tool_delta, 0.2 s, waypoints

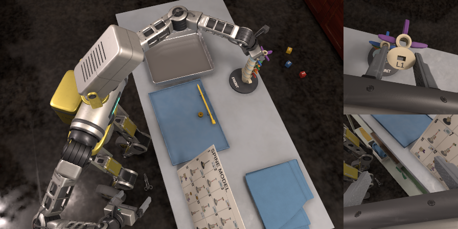R -129 1215 217, 41 60 69, 91 -32 -26, 110. L 420 1183 863, 55 82 17, 31 -1 -95, 43. Base. Camera 1477, 1 91 42, 100 -1 0

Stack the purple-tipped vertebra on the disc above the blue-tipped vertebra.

R500500500 L502472503500500500490 B500500500
